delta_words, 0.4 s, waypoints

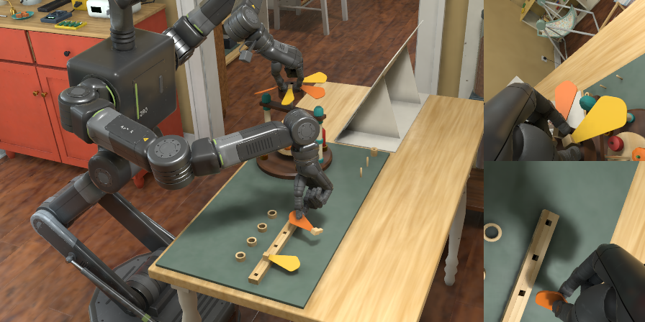R 71 881 1194, -32 78 -53, 61 60 51, 0, tips 15 41 123, 16 52 125, 7 45 63, -10 43 56, -22 42 51. L 75 692 1523, 8 96 26, -98 4 17, 8, tips 16 -31 124, 15 -63 125, 7 -44 69, -10 -40 61, -21 -39 56. Base. Camera 955, -4 52 86, 100 8 0

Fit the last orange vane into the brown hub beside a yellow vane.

R left 11 up 17 away 40 tipnear 1 ccw 19 tipright 7t504520491i504478490m500500500r500500500l501499501 L left 1 up 18 near 5 tipaway 0 open 3t499503500i500497500m499499504r500500504l500500504 B500500500
